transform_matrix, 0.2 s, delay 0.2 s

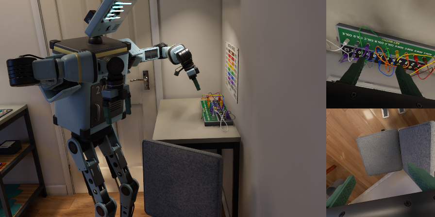R 377 -264 247, 0 0 -100, 1 100 0, 110. L 384 457 190, 33 18 -93, -49 87 0, 66. Base. Camera 1125 -1091 637, -51 80 -32, 85 52 -6
right matrix: -1.000 0.009 0.001 0.377 0.009 1.000 0.002 -0.264 -0.001 0.002 -1.000 0.247; gripper: 0.110
left matrix: -0.808 -0.489 0.329 0.384 -0.454 0.872 0.182 0.457 -0.376 -0.002 -0.927 0.190; gripper: 0.066
base: 0.000 0.000 0.000

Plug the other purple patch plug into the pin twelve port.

done
